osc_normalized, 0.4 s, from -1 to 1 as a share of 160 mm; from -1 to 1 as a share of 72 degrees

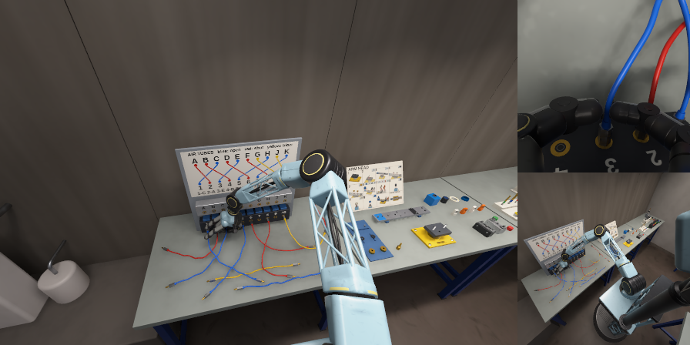R 781 256 65, 8 26 -96, -10 96 25, 6, tips 0 -14 158, 30 113 166, 0 16 159, -30 110 168. Base. Head -9 36. Camera 27 190 1003, 80 -12 -58, -15 -99 0

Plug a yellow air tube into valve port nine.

[-0.012, 0.002, -0.001, 0.000, 0.000, 0.000, 0.74, 0.000, -0.006, -0.013, 0.000, 0.024, -0.019, 0.000, 0.002, -0.005, 0.000, 0.056, -0.042, 0.002, 0.000, -0.001, 0.000, 0.000]
